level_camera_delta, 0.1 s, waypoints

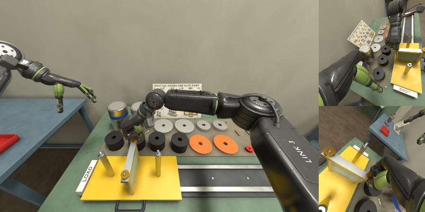R -116 390 311, -1 100 -2, -100 -1 0, 11, tips 14 29 124, 17 65 126, 6 44 70, -10 42 62, -22 41 56. L -333 244 363, 15 97 -19, -77 0 -64, 96, tips 15 12 123, 21 -106 124, 4 -106 125, -13 -107 122, -28 -104 102. Base. Head 0 34. Camera 617, 0 57 82, 100 0 0

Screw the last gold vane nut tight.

R500499500501500500489t505513496i501487496m500500500r500500500l500500500 L500500500500500500500 B500500500 E505501
